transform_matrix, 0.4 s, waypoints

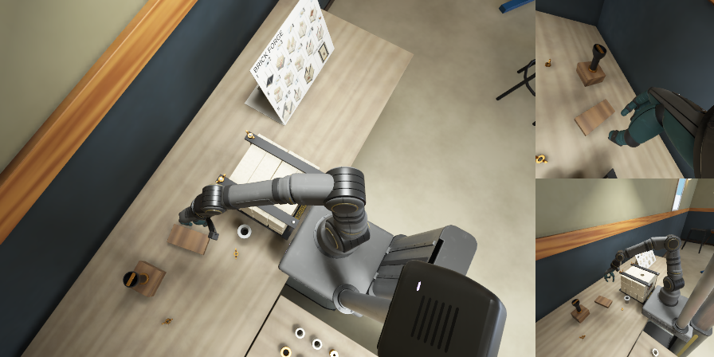R 448 205 235, -19 6 -98, 88 45 -14, 20, tips 13 17 104, 13 62 105, 5 36 62. Base. Camera 197 219 1243, 14 -23 -96, -86 -51 0
matrix: -0.433 0.881 -0.189 0.448 0.891 0.450 0.058 0.205 0.136 -0.143 -0.980 0.235; gripper: 0.020; thumb: 0.013 0.017 0.104; index: 0.013 0.062 0.105; middle: 0.005 0.036 0.062
base: 0.000 0.000 0.000

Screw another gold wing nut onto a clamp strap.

matrix: -0.082 0.996 -0.042 0.426 0.986 0.087 0.139 0.354 0.143 -0.030 -0.989 0.144; middle: 0.005 0.036 0.063
